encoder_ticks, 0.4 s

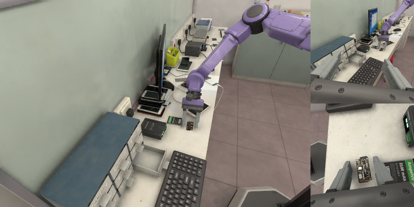R joints 111 67 30 99 133 40 -97, 470 -304 18, 15 56 -82, 96 -26 0, 49. L joints 136 68 27 112 30 -47 63, 506 169 287, 27 -94 -21, -93 -20 -30, 94. Torso joints 730. Camera 612 222 609, 2 -76 -65, -100 2 -5
3309,2806,2391,3170,3561,2501,939,49,3600,2817,2357,3318,2384,1513,2765,94,730

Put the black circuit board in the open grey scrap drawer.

3305,2800,2391,3167,3561,2500,943,22,3598,2816,2358,3317,2385,1512,2765,94,730
